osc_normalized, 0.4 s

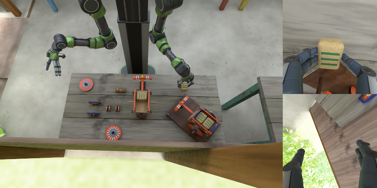R 333 -576 262, 78 -20 -59, 46 83 32, 126, tips 0 -75 146, 12 74 147, -12 74 147. L 343 420 79, 14 -1 -99, -2 100 -1, 53, tips 0 35 145, 12 -35 146, -12 -35 146. Base. Camera 882 109 1302, -35 -3 -94, -3 100 -2

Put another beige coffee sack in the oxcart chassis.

[0.000, 0.000, 0.000, 0.000, 0.000, 0.000, -1.00, 0.000, 0.000, 0.000, 0.000, 0.000, 0.000, 0.000, 0.000, 0.000, 0.270, -0.369, 0.355, -0.045, 0.001, -0.464, 0.40, 0.000, 0.000, 0.000, 0.000, 0.000, 0.000, 0.000, 0.000, 0.000, 0.000, 0.000, 0.000]
